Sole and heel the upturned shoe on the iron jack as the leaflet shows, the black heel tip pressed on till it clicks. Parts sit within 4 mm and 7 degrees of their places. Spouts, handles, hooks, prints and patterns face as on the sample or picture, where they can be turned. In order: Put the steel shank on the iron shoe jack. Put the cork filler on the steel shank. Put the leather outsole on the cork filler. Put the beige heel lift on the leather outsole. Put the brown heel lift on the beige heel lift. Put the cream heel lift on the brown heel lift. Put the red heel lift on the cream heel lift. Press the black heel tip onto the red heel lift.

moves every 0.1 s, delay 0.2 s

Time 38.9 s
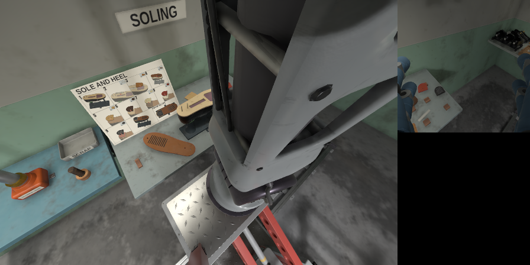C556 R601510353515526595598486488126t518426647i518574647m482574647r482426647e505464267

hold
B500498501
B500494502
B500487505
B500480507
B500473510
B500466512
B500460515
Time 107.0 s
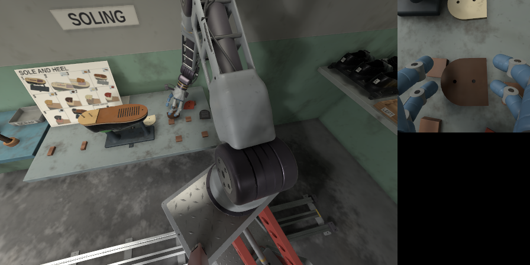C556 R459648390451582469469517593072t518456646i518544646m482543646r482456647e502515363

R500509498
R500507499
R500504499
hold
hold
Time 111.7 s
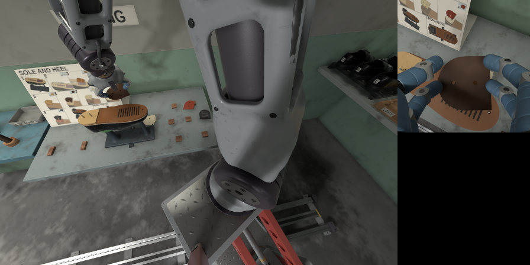C556 R413583358465578552583500556048t518468646i518532647m482538647r482463647e495469292

R475511472497517499500m500464488r500536488
R478514473496516498500m500463487
R481515475496514498500m500462487r500537487
R485515479496511498500m500461487r500538487
R489513484497508499500
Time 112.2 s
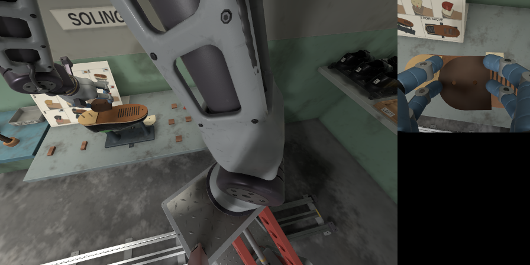C556 R402588345483581556596499529048t518468646i518532647m482538647r482463647e480474289

R493511489498506499500m500460486r500539486
R496507493r500540486
R498504497m500459486
Rr500541485
Rm500458485r500542485
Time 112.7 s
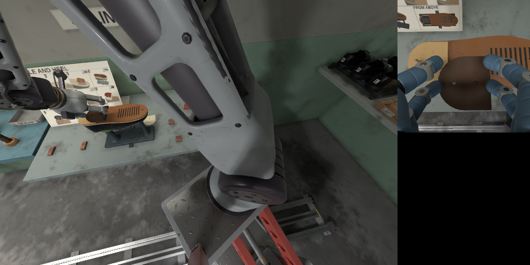C556 R399593340490583554598499520048t518468646i518532647m482538647r482463647e473478288

hold
R499499501
R495500502
R490500504
R482500506499500500500
R476500509
R470502511499500500500
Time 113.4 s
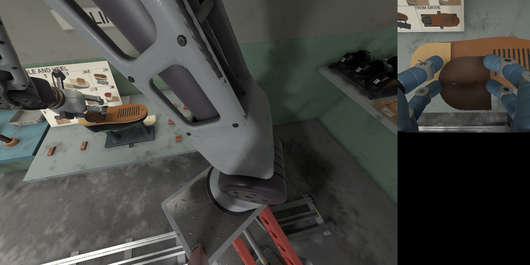C556 R396593341490583554598499521048t518468646i518532647m482538647r482463647e471479289

R468504511499500499500
R472506510
R479508508499500500500
R488507505
R494507502
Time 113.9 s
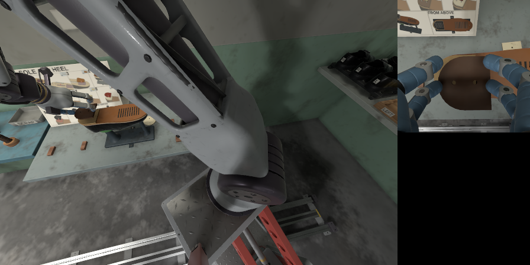C556 R382595346491585553598498520048t518468646i518532647m482538647r482463647e461487292

R499506500
R500505499
R500505499
R500505500
hold
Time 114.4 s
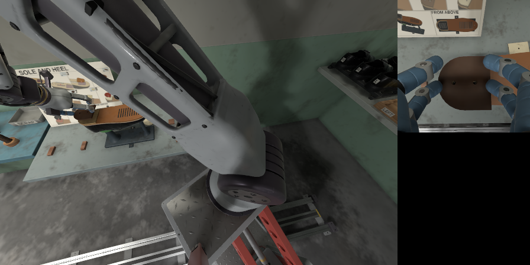C556 R379598346490585552598499520048t518468646i518532647m482538647r482463647e459489293

R500501500
hold
hold
R500504500t500495500i500506500m500462487r500538487
R500508500t500491500i500509500m500466489r500534489
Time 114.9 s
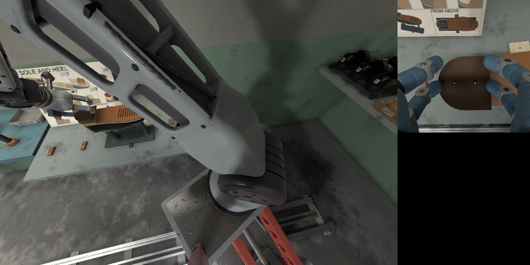C556 R379599346490585552598499520048t518468646i518532647m482538647r482463647e458490293

R500510500t500489500i500512500m500470491r500530491
R500508500t500488500i500512500m500474493r500526493
R500505500t500489500i500512500m500479495r500521495
Rt500489500i500512500m500485497r500515497
Rt500489500i500512500m500492499r500508499
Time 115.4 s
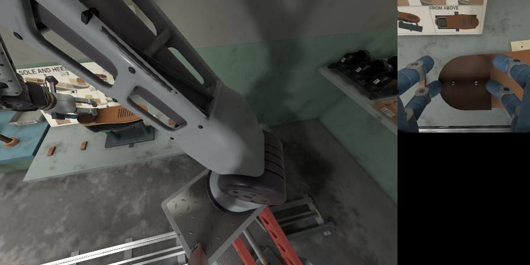C556 R379603346490585552598499520078t518453646i518547647m482538647r482463647e457491293

Rt500489500i500512500m500499501r500500501
Rt500488500i500512499m500508502r500492502
Rt500488500i500511500m500517503r500483503
Rm500524500r500475500
Ri500504500m500522498r500477498
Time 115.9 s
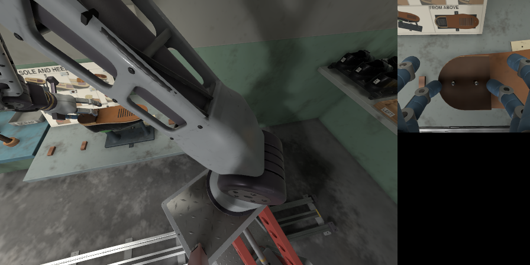C556 R379603346490585552598499520114t518434647i518565647m482545649r482456649e457491294

Rm500515497r500485497
Rm500509498r500492498
Rt500501500
Rm500502499r500498499
R500495500
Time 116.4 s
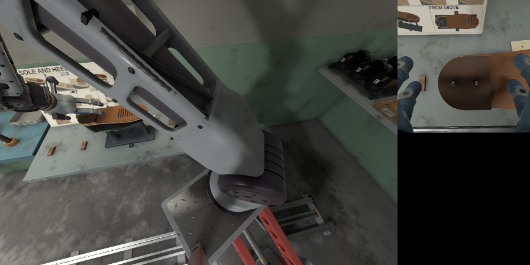C556 R379603346490585552598499520122t518431647i518568647m482568647r482433647e457491294

R500490501
R500488506501497500500
R499490512503493500500t500503500i500498500m500499500r500502500
R499493519504489500500t500506500i500495500m500495500r500505500
R498495523504486500500t500509500i500492500m500492500r500508500
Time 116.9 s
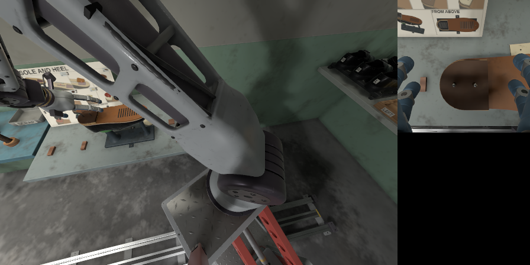C556 R379599349488584553597498525120t518432647i518568647m482568647r482432647e459489294

R499497528505483500500t500510500i500490500m500490500r500510500
R500498530506481500500t500508500i500489500m500489500r500511500
R502499530506481500500t500506500i500489500m500489500r500511500
R503500529505481500500t500505500i500489500m500488500r500511500
R505502527504481499500t500505500i500489500m500489500r500511500
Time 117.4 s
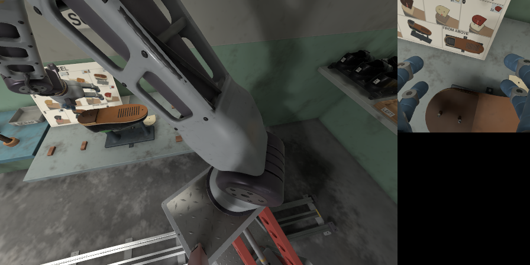C556 R378597362472579554586495551093t518445647i518554647m482554647r482446647e463488300

R507504526504480499500t500506500i500495500m500495500r500505500
R509506524503480499500t500508500i500495500m500495500r500505500
R511507523503480499500t500505500i500499500m500499500r500501500
R512509522502480498500t500502500i500490499m500490499r500510499
R514510520501480498500t500498500i500499500m500499500r500501500
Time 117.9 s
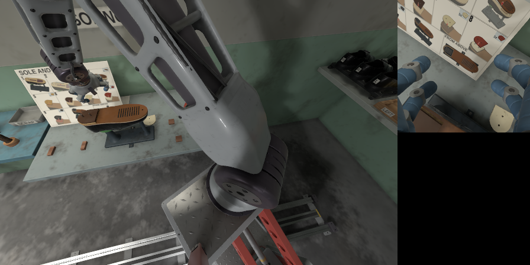C556 R382600375456577547563490577074t518454647i518544647m482544647r482456647e469487310

R515512519501481498500t500501500
R517513518500480498500t500502500i500499500m500499500r500501500
R518514517499480499500t500504500i500501500m500502500r500499500
R520515516499480499500m500501500r500499500
R520516513499481499500
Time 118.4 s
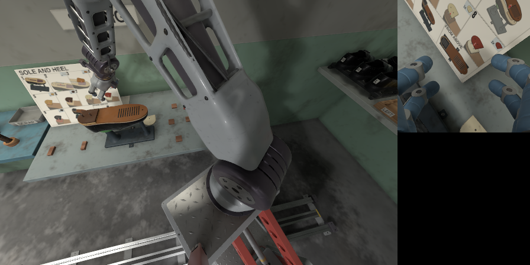C556 R389606384445578530533488594069t518456647i518541647m482540647r482460646e474489321

R520517512498480498500
R519516511498480498500
R518517510498480499500
R516516508499480499500
R515516507499480499500
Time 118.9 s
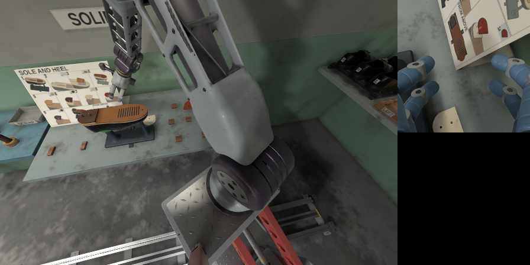C556 R399614389440580507498490599069t518457647i518542647m482542647r482458647e478496334

R513515505499480499500
R512515504499481499500
R510515503500481499500
R509514501501480499500
R508513500501480499500
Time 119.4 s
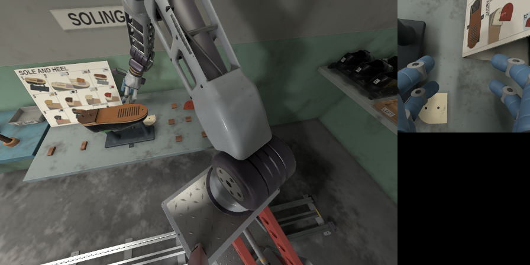C556 R405622391442580486464491593069t518457647i518542647m482542647r482458647e479505344

R507513499500480499500
R508513499500480499500
R507513497501480499500
R507511497502480499500
R506511496501480499500
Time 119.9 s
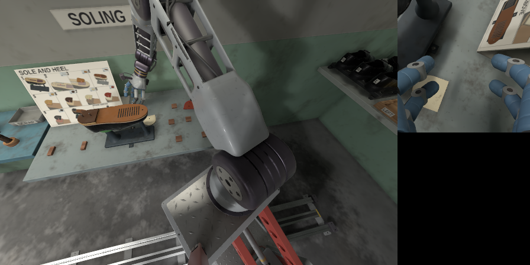C556 R409628389452581468434491575069t518457647i518542647m482542647r482458647e478514351

R507511496501481498500
R507511495501481498500
R507510495501480498500
R507509495500480499500
R507509495500480499500
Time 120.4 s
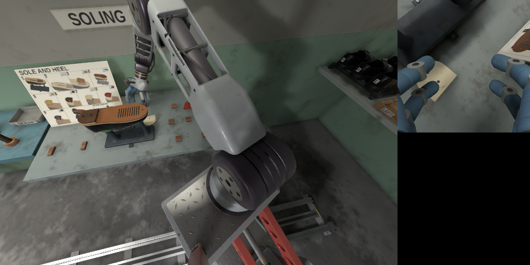C556 R413633387468583455412491547069t518457647i518542647m482542647r482458647e474522354

R507508495500480498500
R507508495501480498500
R507507496500480498500
R508506496500480498500
R508506496500481497500
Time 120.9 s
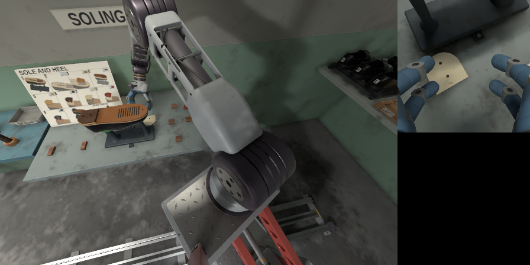C556 R418638384487584447401493514069t518457647i518542647m482542647r482458647e470529355

R508505496500481497500
R507505497499481497500
R507504497499482497500
R507505496499484497500
R505511494499489498500
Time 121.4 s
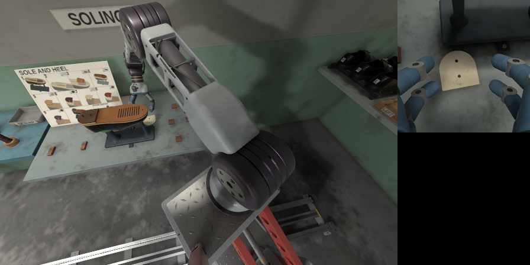C556 R422640382509583446402498481069t518457647i518542647m482542647r482458647e465536354

R504519492
R503520493
R502514495500500500500
R501508497
hold
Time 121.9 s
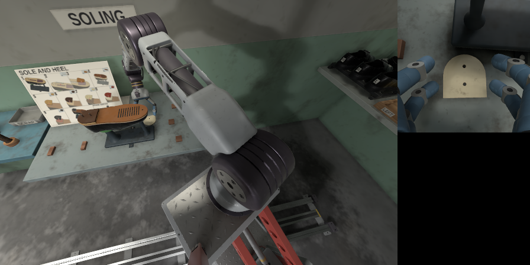C556 R424647379516583446404499471069t518457647i518542647m482542647r482458647e463540354

hold
hold
R500504499
R500508498
R500510497
R500509499
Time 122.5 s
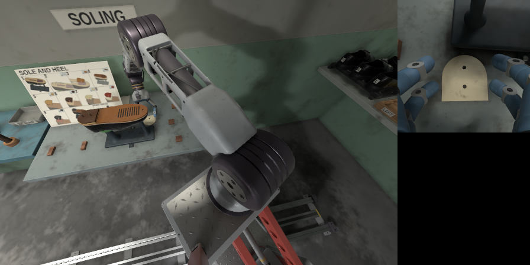C556 R425650379516583446404499471069t518457647i518542647m482542647r482458647e462541354

R500508500
R500507500
R500505500
hold
hold
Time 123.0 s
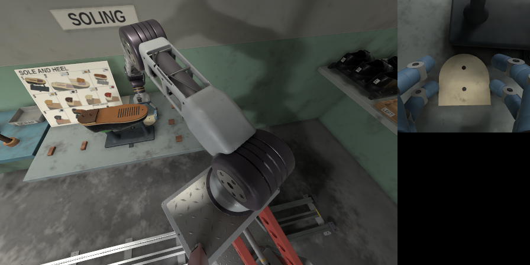C556 R425653378516583446404499471069t518457647i518542647m482542647r482458647e462544354

Rt500502500i500498500m500498500r500502500
Rt500505500i500495500m500495500r500505500
Rt500508500i500491500m500491500r500509500
Ri500495500m500500499r500499500
Rt500505500i500495500m500501500r500499500
Rt500502500i500499500m500499500r500501500
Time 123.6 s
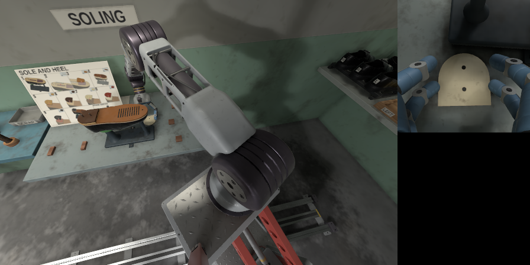C556 R425653378516583446404499471057t518463647i518536647m482540647r482460647e462544354

Rt500505499i500492499m500490499r500510499
Rt500505499i500492499m500489499r500511499
R500500500500499500500t500506499i500491499m500489499r500511499
Rt500506499i500492499m500488499r500513499
Rt500506499i500492498m500487498r500513498
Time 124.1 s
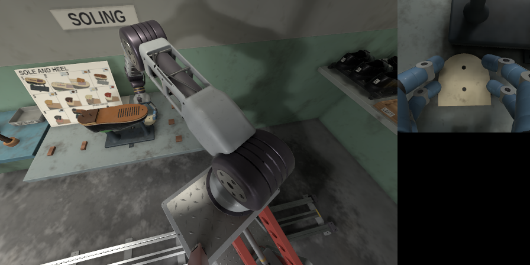C556 R425653378516583446404499471041t518471646i518527646m482537646r482463646e462544354

Rt500497501i500506501m500494500r500506500
Rm500493500r500507500
Rm500492500r500509500
Rm500491500r500510500
Rt500499500m500490500r500511500
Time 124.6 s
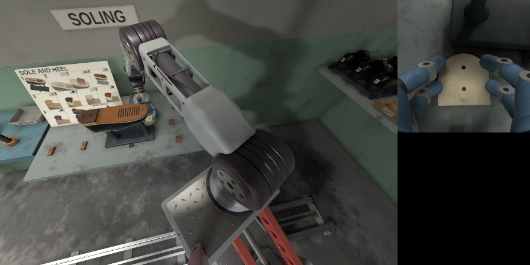C556 R424653378516583446404499470044t518470646i518530646m482536647r482463647e462543354

R500502499m500489499r500512499
Rm500488499r500513499
R500499499m500487498r500514498
R500494499m500486498r500515498
R499486500500502500500m500485497r500516497
R497477503500505500500m500484497
R495468506501509500500m500483497r500517496
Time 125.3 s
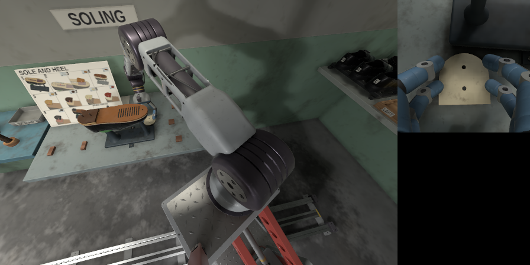C556 R424651378516583446404500471046t518469647i518531647m482536648r482464648e462541354

R492462508501513501500m500482496r500518496
R490455508501516501500m500481496r500519495
R488451507501518501500m500480495r500520495
R487448503502520501500m500479495r500521495
R487447501502520500500m500478494r500522494
